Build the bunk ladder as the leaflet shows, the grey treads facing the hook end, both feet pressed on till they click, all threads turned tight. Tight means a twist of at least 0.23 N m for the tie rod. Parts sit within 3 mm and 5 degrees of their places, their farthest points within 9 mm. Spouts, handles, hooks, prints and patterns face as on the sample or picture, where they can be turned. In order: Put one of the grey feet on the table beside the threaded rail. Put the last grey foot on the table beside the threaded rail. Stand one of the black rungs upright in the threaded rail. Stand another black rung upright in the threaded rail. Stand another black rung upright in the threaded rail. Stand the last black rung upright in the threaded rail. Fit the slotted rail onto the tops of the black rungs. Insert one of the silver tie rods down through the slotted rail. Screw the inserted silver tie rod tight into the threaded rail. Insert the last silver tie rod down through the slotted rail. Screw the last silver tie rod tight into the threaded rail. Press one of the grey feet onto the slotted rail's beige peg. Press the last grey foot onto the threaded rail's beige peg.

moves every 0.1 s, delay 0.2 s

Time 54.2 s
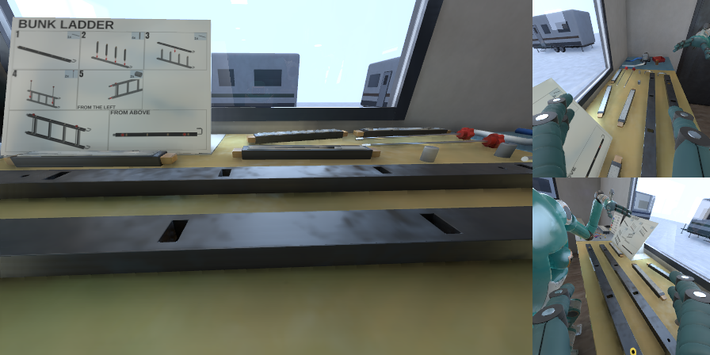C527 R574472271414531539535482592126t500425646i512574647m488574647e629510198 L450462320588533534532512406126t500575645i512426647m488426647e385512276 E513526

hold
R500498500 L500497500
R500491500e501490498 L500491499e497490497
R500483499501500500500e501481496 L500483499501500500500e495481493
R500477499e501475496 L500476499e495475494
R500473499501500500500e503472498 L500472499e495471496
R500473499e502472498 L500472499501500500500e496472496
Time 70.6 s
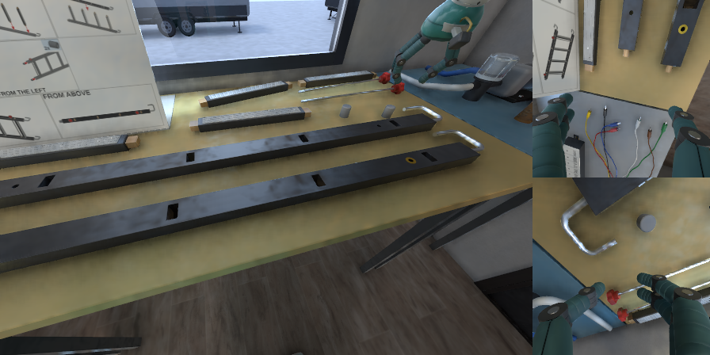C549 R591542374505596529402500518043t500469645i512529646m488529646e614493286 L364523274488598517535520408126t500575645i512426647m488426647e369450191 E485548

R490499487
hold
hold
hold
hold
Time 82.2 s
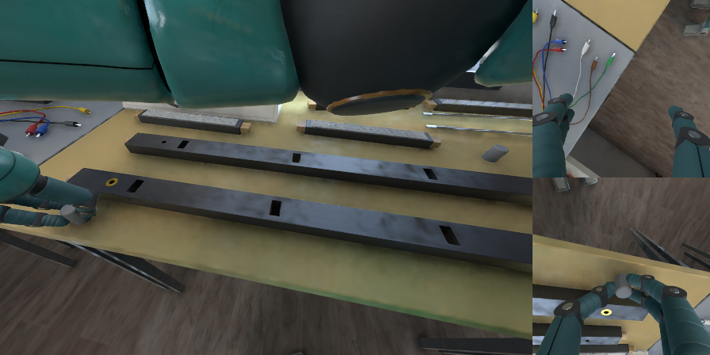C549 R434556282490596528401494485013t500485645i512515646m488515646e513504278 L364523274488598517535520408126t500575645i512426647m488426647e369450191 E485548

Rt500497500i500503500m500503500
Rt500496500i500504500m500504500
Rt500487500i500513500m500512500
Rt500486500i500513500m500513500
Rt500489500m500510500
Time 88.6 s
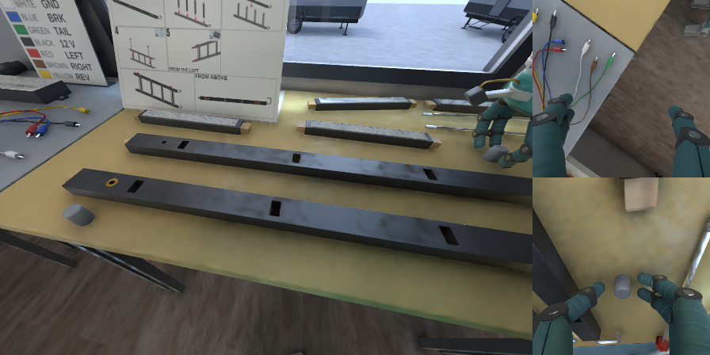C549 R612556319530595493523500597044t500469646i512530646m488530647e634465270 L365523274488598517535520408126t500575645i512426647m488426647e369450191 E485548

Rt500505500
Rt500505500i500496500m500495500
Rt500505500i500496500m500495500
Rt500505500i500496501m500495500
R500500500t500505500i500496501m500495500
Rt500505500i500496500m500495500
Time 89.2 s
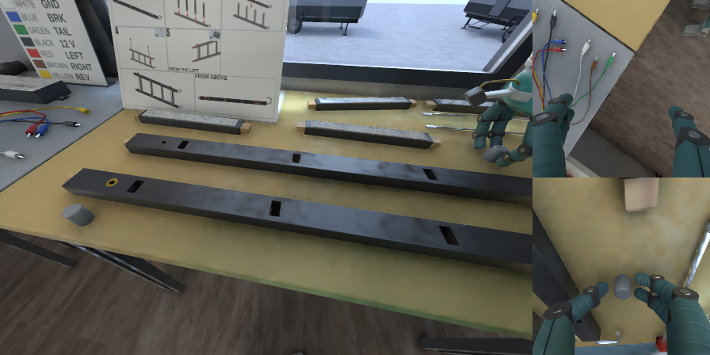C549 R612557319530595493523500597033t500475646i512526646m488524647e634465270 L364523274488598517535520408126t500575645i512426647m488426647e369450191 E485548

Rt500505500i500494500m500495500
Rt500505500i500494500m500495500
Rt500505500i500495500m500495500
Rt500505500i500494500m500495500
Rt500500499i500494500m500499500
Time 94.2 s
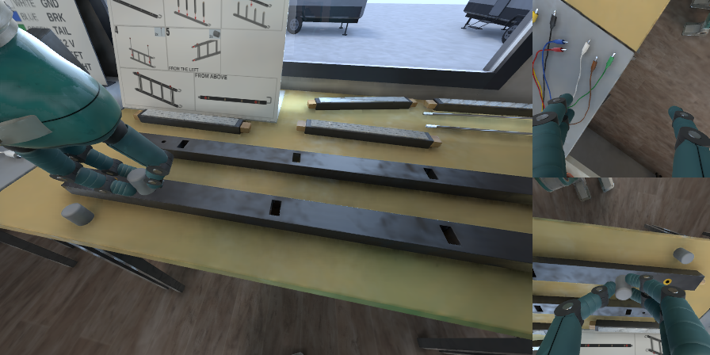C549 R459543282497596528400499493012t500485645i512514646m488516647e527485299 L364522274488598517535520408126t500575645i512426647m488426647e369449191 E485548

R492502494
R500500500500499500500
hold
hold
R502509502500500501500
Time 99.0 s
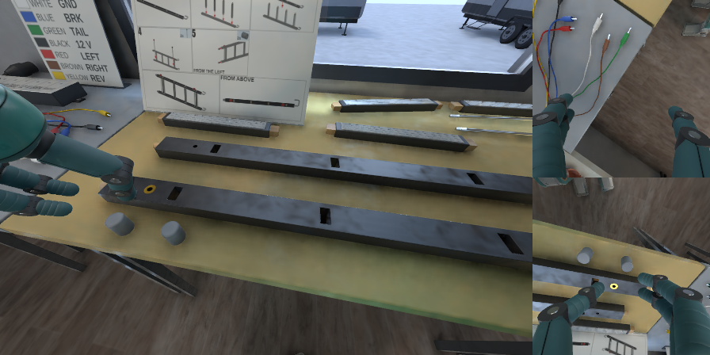C549 R454541279494596528401498484046t500468646i512531646m488531647e523483297 L364523274488598517535520408126t500575645i512426647m488426647e369450191 E485548

hold
hold
hold
R503499510499507502500t500499500i500501500m500501500
R505498521497514504500
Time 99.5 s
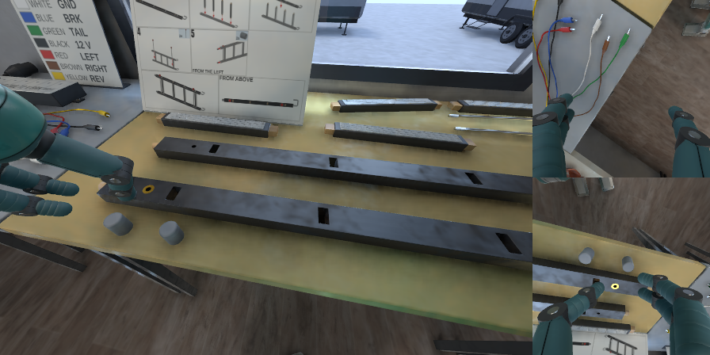C549 R454541279494596528401498484046t500468646i512531646m488531647e524483297 L365523274488598517535520408126t500575645i512426647m488426647e369450191 E485548

R506498525497517505500
R506497523497518505500
R506498521497518505500
R505498520497517505500
R505499519497517505500
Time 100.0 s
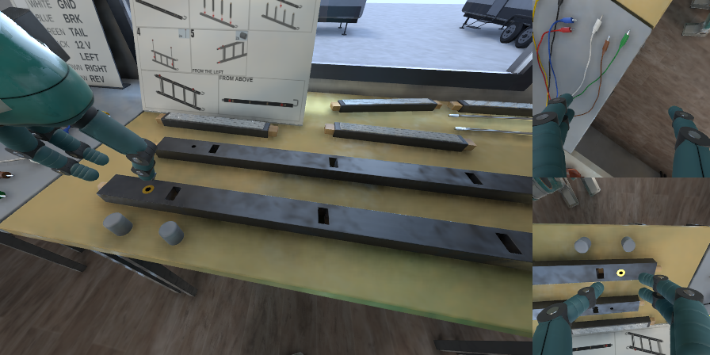C549 R457539290493597524402489515047t500467646i512531646m488532647e531485300 L365523274488598517535520408126t500575645i512426647m488426647e369450191 E485548

R505499519497517504500
R505499519497517504500
R505499519497517504500
R506500521497517504500
R506500522497517504500
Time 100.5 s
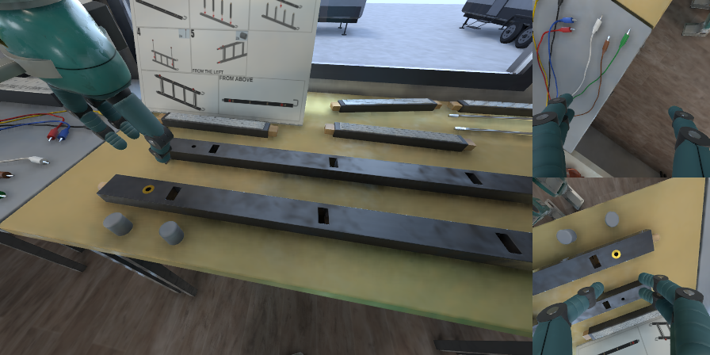C549 R459539301492598521413483546047t500467646i512531646m488532647e537488302 L364523274488598517535520408126t500575645i512426647m488426647e369450191 E485548

R506500523496518504500
R506501525496518504500
R507502525497517504500
R507502524497517503500
R506502523497517503500
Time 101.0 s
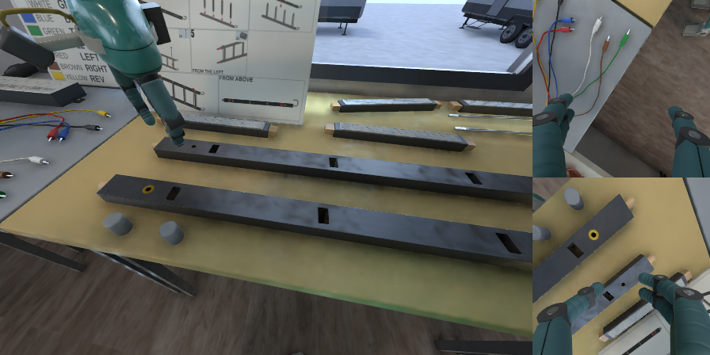C549 R462539312491598517432482571047t500467646i512531646m488532647e541489303 L364523274488598517535520408126t500575645i512426647m488426647e369450191 E485548

R505502522497517503500e505499502
R505503521497518503500e504499501
R505504520496518503500
R505504518496517503500
R505505517496517503500
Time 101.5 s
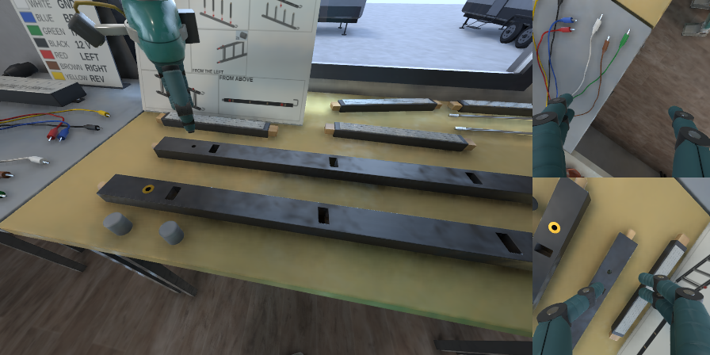C549 R465541326491599513463484592047t500467646i512531646m488532647e544490303 L364523274488598517535520408126t500575645i512426647m488426647e369450191 E485548

R505505518497517503500
R505505519497517502500
R505505520496518502500
R505505521496518502500
R506507522497517502500
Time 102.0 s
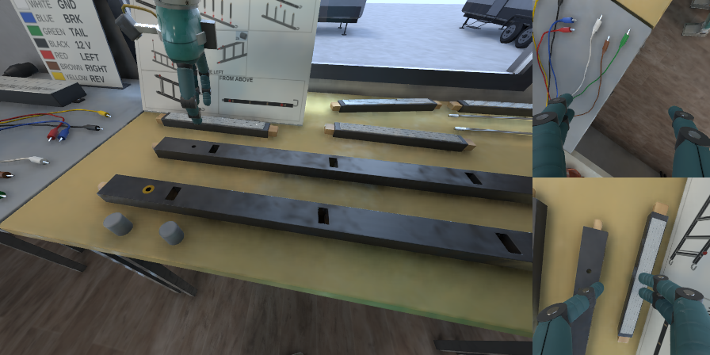C549 R468543336490599509495490599047t500467646i512531646m488532647e543491303 L365523274488598517535520408126t500575645i512426647m488426647e369450191 E485548

R505506521497516502500
R503504513498510501500
hold
hold
hold
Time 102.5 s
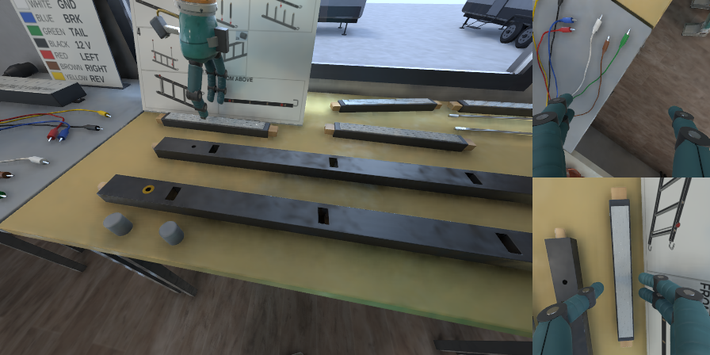C549 R470546344489599507518495598047t500467646i512531646m488532647e541491302 L365523274488598517535520408126t500575645i512426647m488426647e369450191 E485548

R501510501
R500519502501500499500
R500519502
R499514501
R500512500
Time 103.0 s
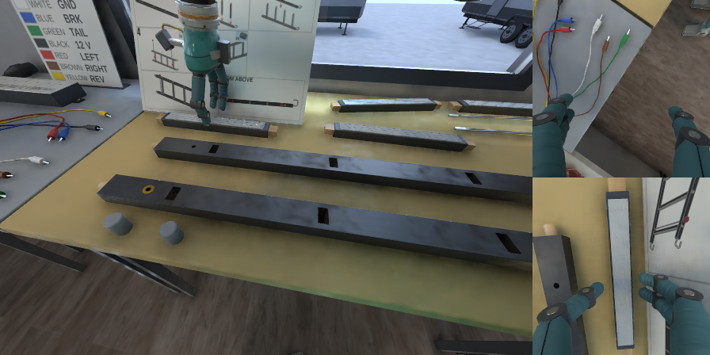C549 R470551345490599508517494598047t500467646i512531646m488532647e540493301 L365523274488598517535520408126t500575645i512426647m488426647e369450191 E485548

R500511500
R500507500
hold
hold
Rt500504500i500496500m500496500
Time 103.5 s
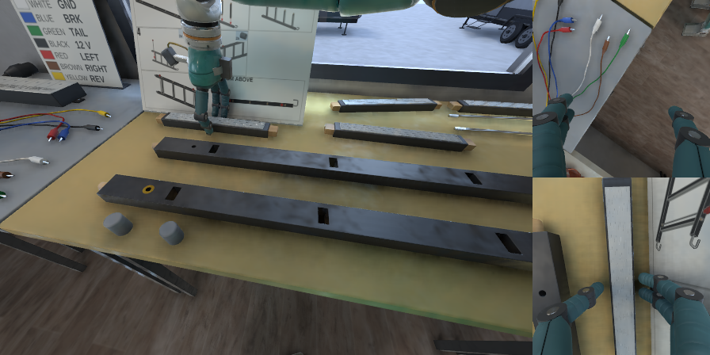C549 R470556345490599508517494598047t500467646i512531646m488532647e539495300 L364523274488598517535520408126t500575645i512426647m488426647e369450191 E485548

Rt500505500m500495500
Rt500505500i500496500m500495500
Rt500505500i500496500m500495500
Rt500505500i500496500m500495500
Rt500505500i500496500m500495500
Rt500505500i500496500m500495500
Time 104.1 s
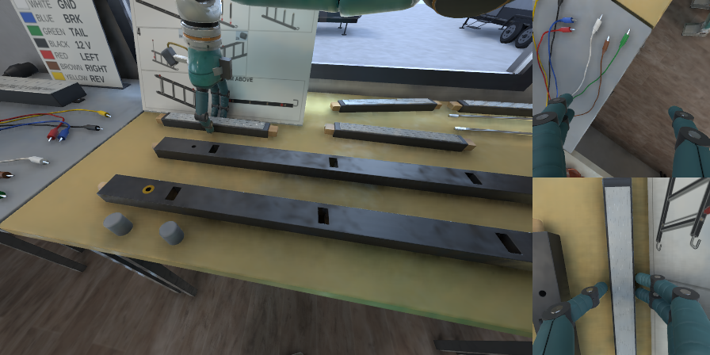C549 R470556345490599508517494598035t500474646i512526646m488526647e539495300 L364523274488598517535520408126t500575645i512426647m488426647e369450191 E485548

Rt500501500i500496500m500499500
Rt500502499i500499500
Rt500514495i500491498m500489497
Rt500527488i500481493m500479492
Rt500534482i500474489m500472488
Rt500533483
Ri500474490
hold
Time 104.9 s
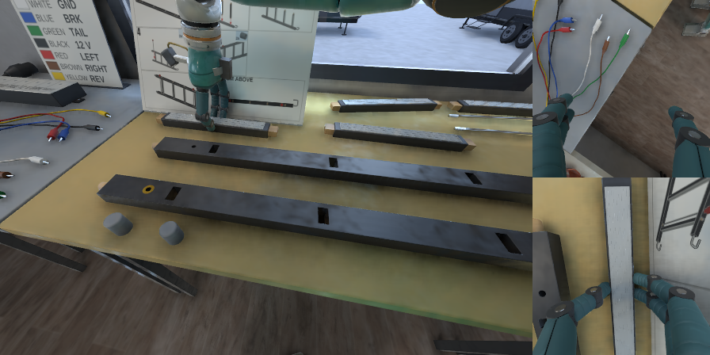C549 R470556345490599508517494598027t500479644i512523646m488523646e539495300 L365523274488598517535520408126t500575645i512426647m488426647e369450191 E485548

hold
R500488499500500501500
R500476498501500502500
R501470496501500505500e518494508
R501471492501500508500e525498507
R502473488502500512500
R501475484503500516500
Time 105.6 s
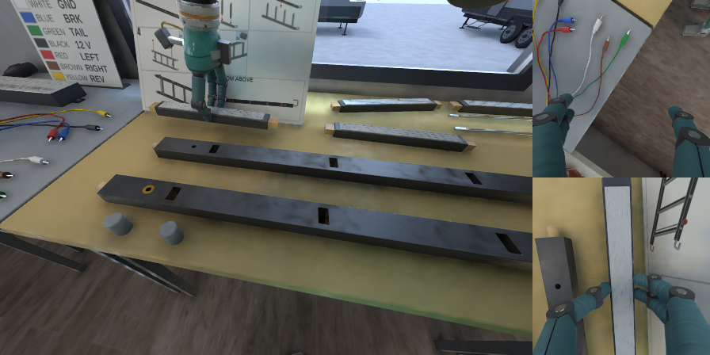C549 R470546343484598509518494598027t500479644i512523646m488523646e546493303 L364523274488598517535520408126t500575645i512426647m488426647e369450191 E485548

R502477483503500518500
R502477483503500518500
R501478482503500517500
R500479482503500517500
R501480482503500518500
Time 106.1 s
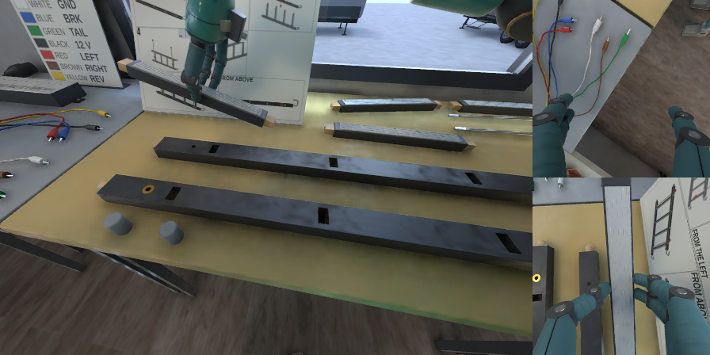C549 R470533334456588514519494598027t500479644i512523646m488523646e565501301 L364523274488598517535520408126t500575645i512426647m488426647e369450191 E485548

R501481482503499518500
R501482482503499517500
R500483481503500518500
R500485480503500518500e521520480
R501487480504500517500
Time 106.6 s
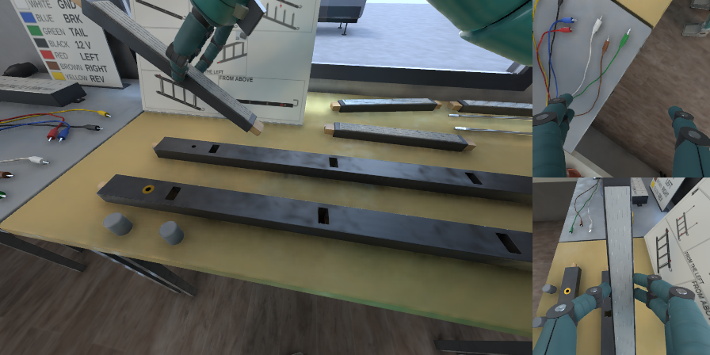C549 R470522324429568518520496598027t500479644i512523646m488523646e578512292 L364523274488598517535520408126t500575645i512426647m488426647e369450191 E485548

R501489480504500517500
R500491478503500518500
R499493477503500518500
R499495477503499518500
R500499476503499517500
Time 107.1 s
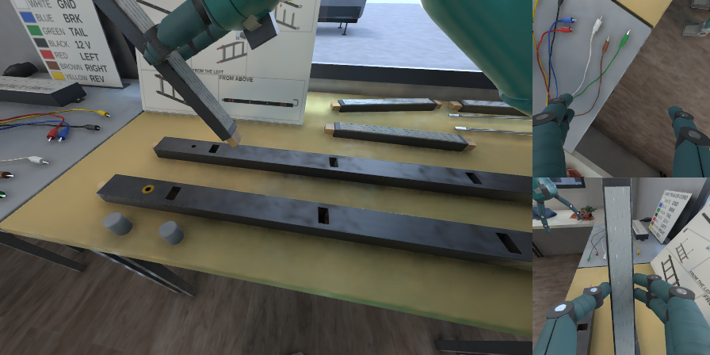C549 R469515312411540521522497598027t500479644i512523646m488523646e587524278 L364523274488598517535520408126t500575645i512426647m488426647e369449191 E485548

R499501474503500517500
R499502473504500518500
R499503474504500518500
R498503474503500518500
R498503476503500516500
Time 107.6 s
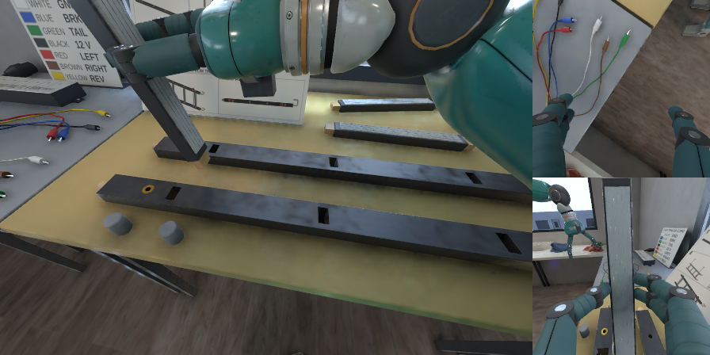C549 R469514298403507521521499598027t500479644i512523646m488523646e592535258 L364523274488598517535520408126t500575645i512426647m488426647e369449191 E485548

R500502485502500510500
hold
hold
hold
R498506498500499500500t500531485i500473489m500472489
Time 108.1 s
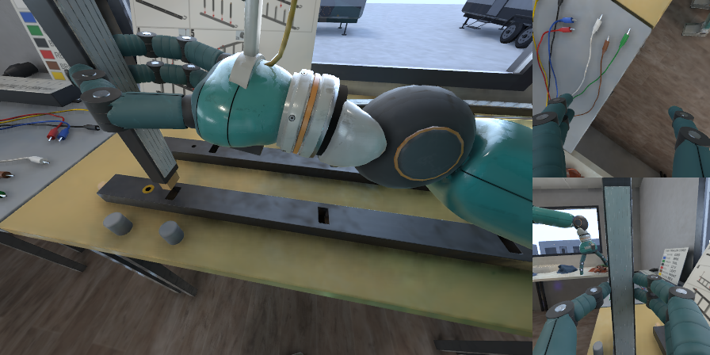C549 R469514290403488521522500598027t500479644i512523646m488523646e595535254 L364523274488598517535520408126t500575645i512426647m488426647e369449191 E485548

R497512497501498500500
R498512498
R499507499
R500506499
R500505500
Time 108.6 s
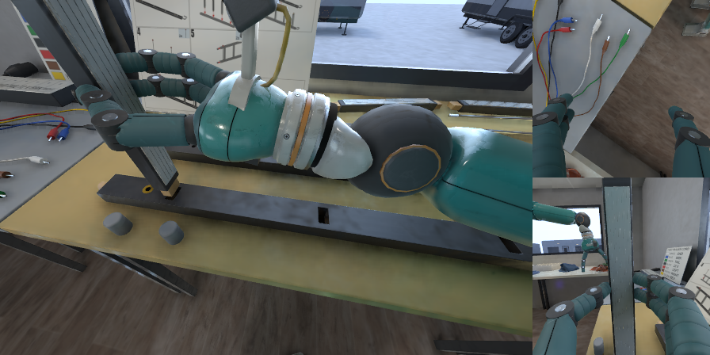C549 R468518289403488520520499598027t500478645i512523646m488522646e596533257 L365523274488598517535520408126t500575645i512426647m488426647e369449191 E485548

R500504500
hold
hold
hold
R500503500
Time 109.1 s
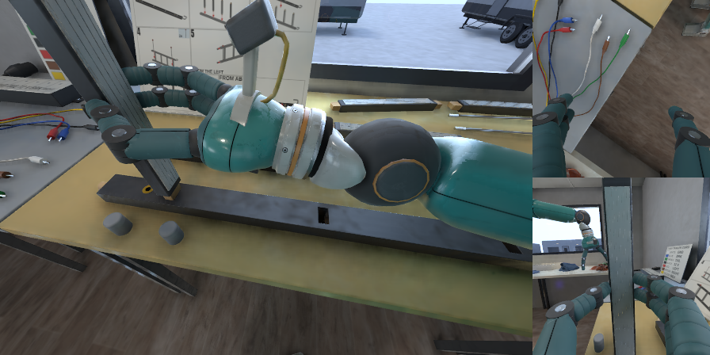C549 R468520289403488520520499598027t500478645i512523646m488522646e597533258 L364523274488598517535520408126t500575645i512426647m488426647e369449191 E485548

R500506500
R500509500
R500509500
R500509500
R500507501
R500503500
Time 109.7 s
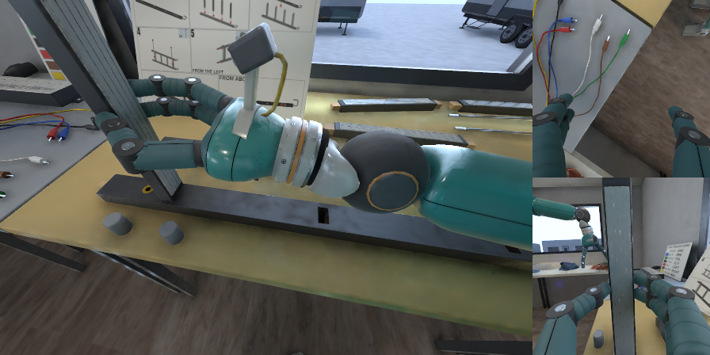C549 R468524289403487520520499598027t500478645i512523646m488522646e597531260 L364523274488598517535520408126t500575645i512426647m488426647e369449191 E485548

R500500500t500524490i500479492m500479492
R500499500t500509497i500493498m500492498
Rt500499500i500501500m500501500
Rt500498500i500502500m500502500
Rt500497500i500503500m500503500
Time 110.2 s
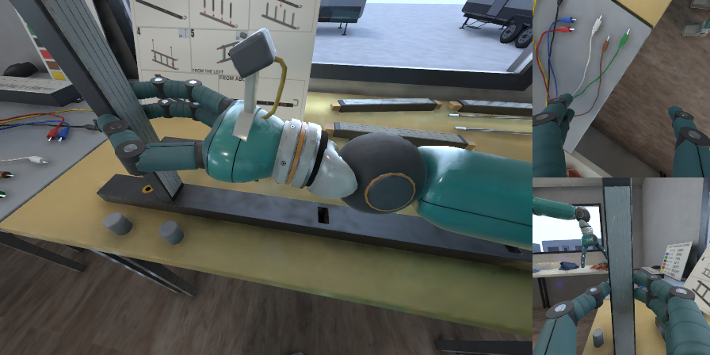C549 R468524289403488520520499598028t500477645i512523646m488523646e597532260 L364523274488598517535520408126t500575645i512426647m488426647e369449191 E485548

Rt500497500i500504500m500504500
Rt500491500i500508500m500508500
R500500500t500493500i500506500m500506500
hold
hold
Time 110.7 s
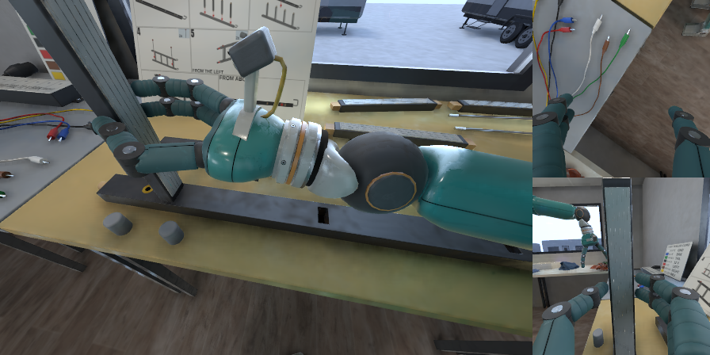C549 R468524289403488520520499598042t500471645i512530646m488529647e597532260 L364523274488598517535520408126t500575645i512426647m488426647e369449191 E485548

hold
Rt500499500
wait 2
R512500498
R523500495
R528500494
R526500495500500501500
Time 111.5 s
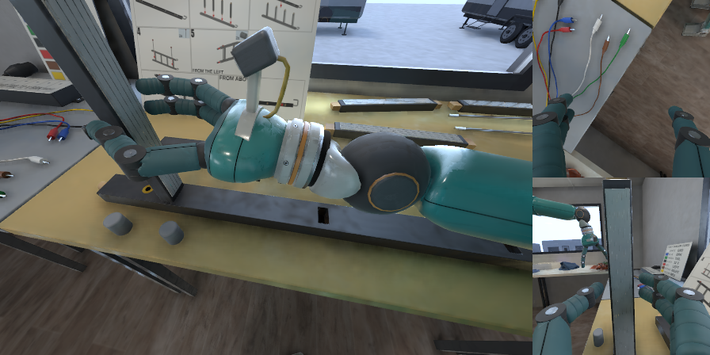C549 R471524288403488520520499598048t500467645i512532646m488532647e603529259 L365523274488598517535520408126t500575645i512426647m488426647e369449191 E485548

R516500497
hold
hold
hold
B500499500
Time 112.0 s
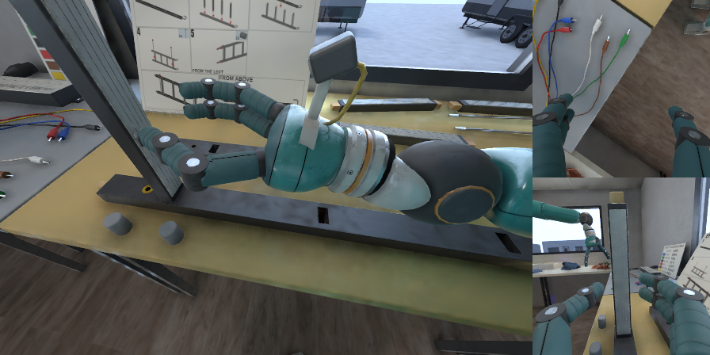C549 R480524287403487520520500598048t500467645i512532646m488532647e610524260 L364523274488598517535520408126t500575645i512426647m488426647e369449191 E485548

B498495500
B494487501
B490479501
B488474501
B489473501
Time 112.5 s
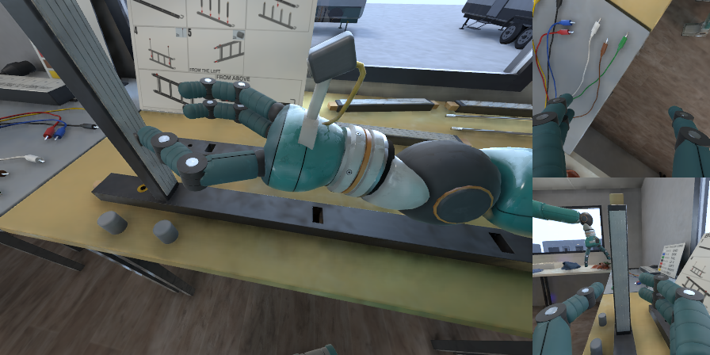C549 R480524287403487520520500598048t500467645i512532646m488532647e610524260 L365523274488598517535520408126t500575645i512426647m488426647e370449191 E485548

B491477502
B494485501
hold
hold
hold
